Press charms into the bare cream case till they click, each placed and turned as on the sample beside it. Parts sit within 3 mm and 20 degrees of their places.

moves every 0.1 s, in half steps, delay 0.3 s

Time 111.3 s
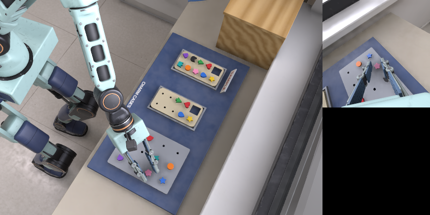C566 R498769315536580452420500440032e450646402

R500500500500500500468
hold
hold
hold
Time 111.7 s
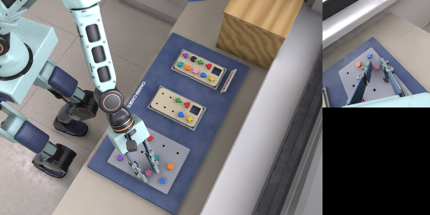C566 R498770315536580452420500440032e450647401

hold
hold
hold
hold
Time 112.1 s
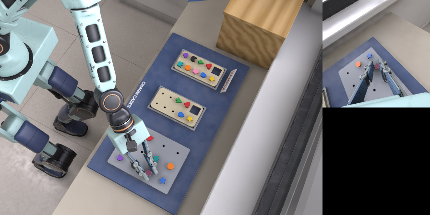C566 R498770315536580452420500440020e450647401

R500488500
R501476504
R505468519500496500500
R513466538500492500500
R525470566500488500500
R534480586500482500500
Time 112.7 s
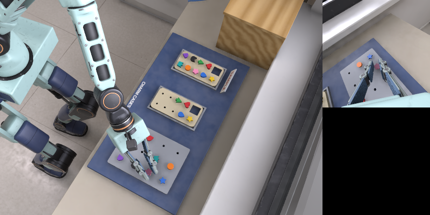C566 R498767315536580452420500440020e448644401

R538486596500480500500
R537492598500480500500
R539496598502480500500
R539500600502480500500
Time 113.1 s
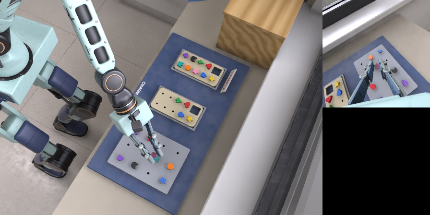C566 R503761328540580455426500433020e440638406

R538506594500480500500
R534510586500480500500
R527518567500480500500
R518522547502480500500
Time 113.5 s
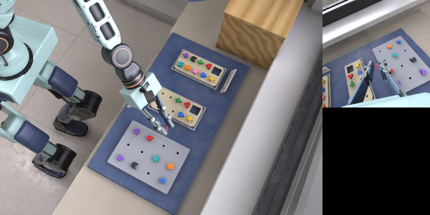C566 R511759350547580462437500423020e435637415

R510520524502486500500
R504514507500492500500
R500508500500496500500
hold
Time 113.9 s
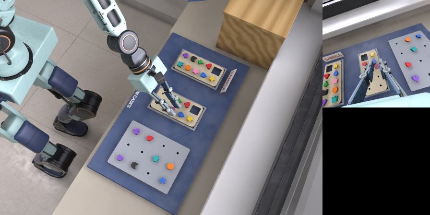C566 R517763365551580469449500414020e437640423

hold
hold
R500506500
R498510500
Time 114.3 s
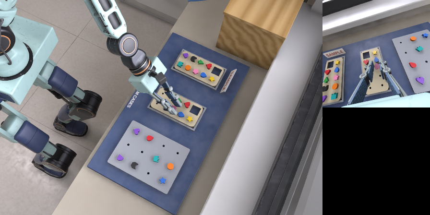C566 R518765366553580472452500412020e438642424

R500510500
R500508500
R500508500
R500510500
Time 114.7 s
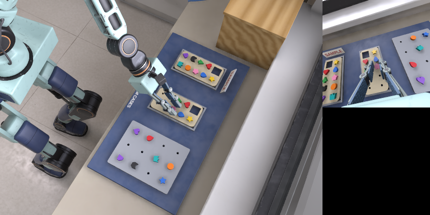C566 R517767366553580472452500412020e439643425

R500508500
R500506500
hold
hold
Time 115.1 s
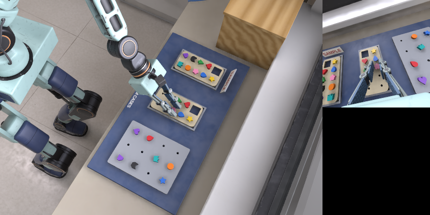C566 R517769366552580472452500412020e441645427

R500508500
R502516500
R502522500
R503526497
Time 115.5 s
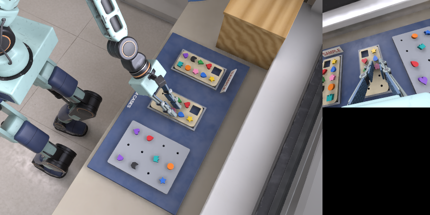C566 R517769366553580472452500412020e442645428

R504528499
R504524499
R500512500498498500500
R498502500498498499500
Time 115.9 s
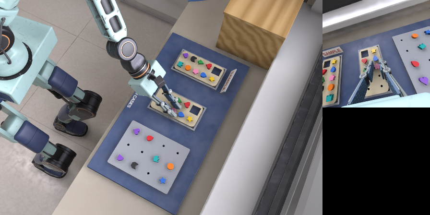C566 R517770366554579472452501412020e443647429

R498496500498500499500
R498492500
hold
hold
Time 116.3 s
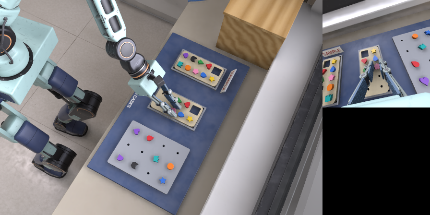C566 R517770366555579471452500412020e443648432

hold
R500502500
R500504500
R500504500
R498502500500500498510
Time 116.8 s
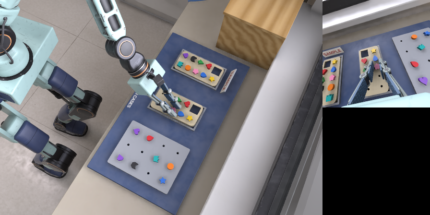C566 R517769366555578470452500412020e442648432

R499502502500500498508
hold
hold
R500500498
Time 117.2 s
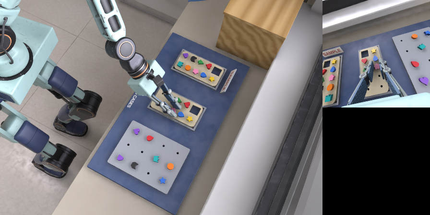C566 R517770366555578470452500412023e442649433

hold
hold
hold
R500488500
R498476499500500500504
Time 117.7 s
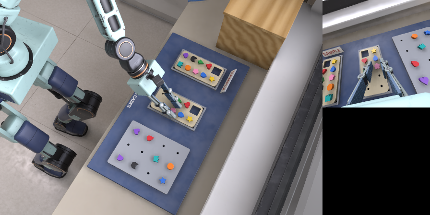C566 R517770366555578470452500412028e442649433

R486468487
R472466470500500502500
R452470446
R437476429500500502500
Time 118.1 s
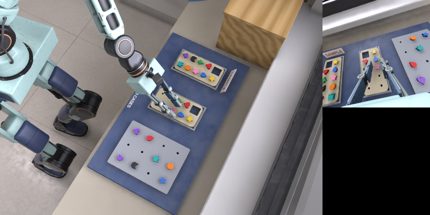C566 R517766366555578470452500412032e440646432

R429486423
R429490421500500502500
R428496419501500504500
R428500419
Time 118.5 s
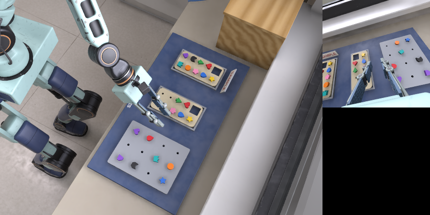C566 R505760353554579471452500412032e435639422

R433504422500500502500
R443508430500500502500
R456512439500500502500
R470514452500500502500
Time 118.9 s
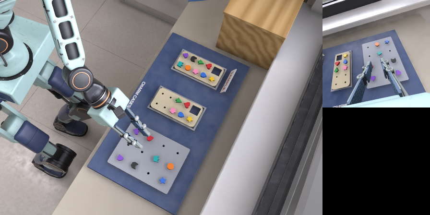C566 R490759336553580472453500412032e434635410

R487512472500500502500
R497508488500500502500
R501504496
hold
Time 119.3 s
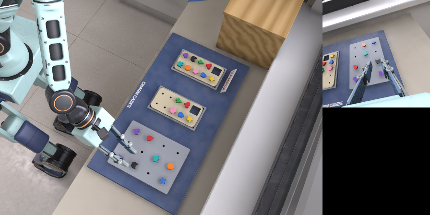C566 R481762324553581473453500412032e439638401

R500500500
hold
R502502500
R510514498500502500500
R517526494500504500500
R519528493500504500500
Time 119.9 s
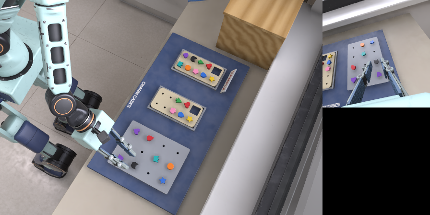C566 R481763323552581473453500412032e441639399

R517524494500504500500
R511516495
R507510496
R503506497
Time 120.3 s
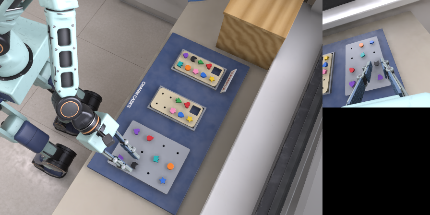C566 R484767322551581472451500413032e446643399

hold
R500500500
R500500500500500500468
R500500500
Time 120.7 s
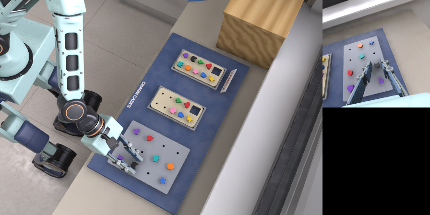C566 R486770322551581471450500413032e450646399

hold
hold
hold
hold
